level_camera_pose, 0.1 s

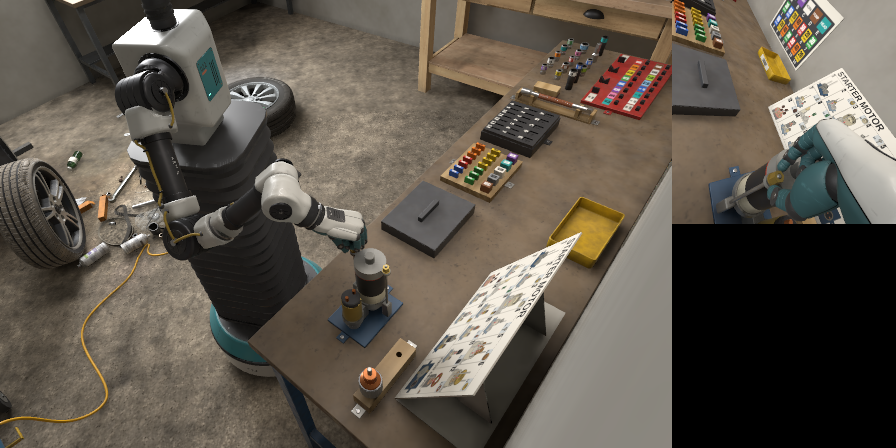R -37 766 639, 13 99 -2, 99 -12 9, 9, tips 15 30 125, 15 64 126, 7 44 70, -10 40 62, -22 40 56. Base. Camera 970, -7 73 68, 100 10 0
R491692410513599498599488509009t500500500i500500500m500500500r500500500l500500500 B500500500

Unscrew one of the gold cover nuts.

R491692410512599496595488470009i499499500m499500502r500500502l500500502
